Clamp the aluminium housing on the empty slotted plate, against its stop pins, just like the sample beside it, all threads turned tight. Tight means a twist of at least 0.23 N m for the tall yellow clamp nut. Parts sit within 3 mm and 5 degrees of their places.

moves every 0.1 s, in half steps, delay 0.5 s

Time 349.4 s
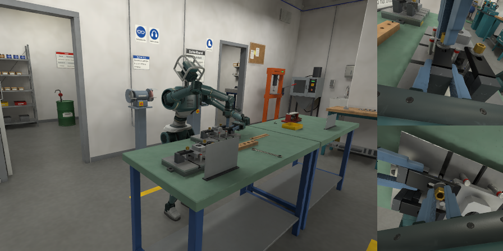C513 R588597680500600501466501406016e520521654 L594607688427521435433499575030e610588794

R498500499498608503500
R498500499498608503500
R498500499497604501500
R498500499497588501500
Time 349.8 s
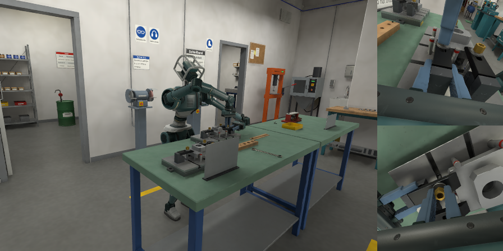C513 R588597680500600501409500458016e521517657 L594607688427521435433499575030e610588794

R498500499499566502500
R501500498499538502500
hold
hold
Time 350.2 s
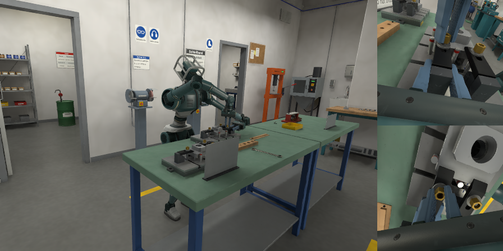C513 R587597680500600501406500535016e521511662 L594607688427521435433499575030e610588794

R498500499
hold
R498500499500500500510
hold
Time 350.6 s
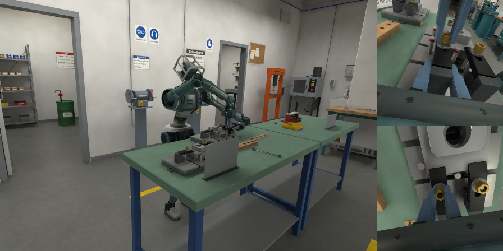C513 R587597680500600501428500569016e522509665 L594607688427521435433499575030e610588794

hold
hold
R502500501499498502500
R502504501500488500500
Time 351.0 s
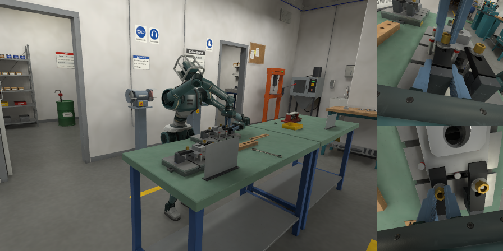C513 R587597680500600501428500569016e522508665 L594607688427521435433499575030e610588794

R500506500500474500500
R500504500500450500500
R500502500500426500500
R500500500501406498500
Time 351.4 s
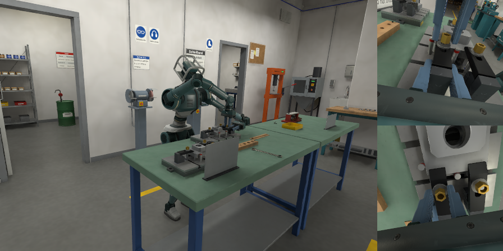C513 R587597680500600501428500569026e522508665 L594607688427521435433499575030e610588794

R500500500501394498500
R500500500500390500500
R499500502500388500500
R500500500503388499500
